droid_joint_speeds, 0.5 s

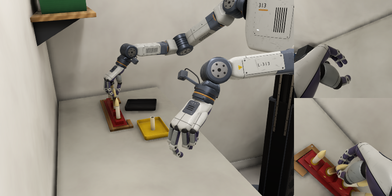R joints 21 50 -8 74 49 -58 0, 587 -536 144, -1 -1 -100, 99 -13 -1, 11, tips 15 34 124, 23 60 125, 6 60 124, -10 42 56, -22 42 51. L joints 75 20 -78 53 51 -57 43, 771 158 228, 0 0 -100, -100 -5 0, 30, tips 15 -24 125, 24 -69 125, 6 -69 125, -10 -40 66, -22 -39 59. Torso joints 877. Base. Camera 1228 636 648, -54 -75 -38, -80 60 -5

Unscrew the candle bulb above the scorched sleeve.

[0.66, -0.10, -0.21, -0.97, 0.86, -0.62, -2.22, 1.00, 0.000, 0.000, 0.000, 0.000, 0.000, 0.000, 0.000, 0.000, 0.000, 0.000, 0.000, 0.000, 0.000, 0.000, 0.000, 0.00, 0.00, 0.00, 0.01, 0.00, 0.00, 0.01, 0.69, 0.000, 0.000, 0.000, 0.000, 0.000, 0.000, 0.000, 0.000, 0.000, 0.000, 0.000, 0.000, 0.000, 0.000, 0.000, 0.000, 0.000, 0.000, 0.000]
